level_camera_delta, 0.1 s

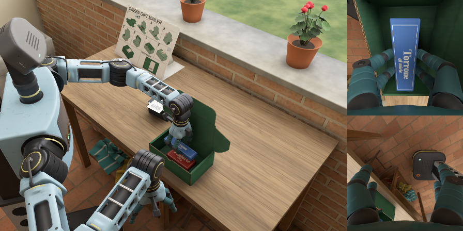R -71 864 489, -1 100 -1, -96 -1 -28, 112, tips 19 -66 131, 19 66 131, -19 66 131, -19 -66 131. L 20 948 821, -2 100 0, 69 1 72, 33, tips 19 24 130, 19 -25 131, -19 -25 130, -19 25 131. Base. Camera 1045, 0 69 72, 100 0 0

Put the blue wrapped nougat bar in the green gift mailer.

R500500501t500500500i500500500m500500500r500500500 L508548500500500498485t500478492i500534485m500533485r500467485 B500500500
